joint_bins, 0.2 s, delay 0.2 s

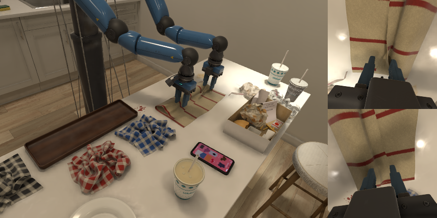R joints -24 40 49 0 -89 -65, 608 25 978, 0 0 -100, 100 -1 0, 32. L joints 4 30 67 0 -97 -94, 610 254 979, 0 0 -100, -100 1 0, 32. Torso joints 832. Base. Camera 1044 -642 1560, -49 61 -63, 73 68 9

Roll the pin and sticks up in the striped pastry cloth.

128 130 128 128 125 127 88 128 130 129 129 126 128 88 128 128 128 128
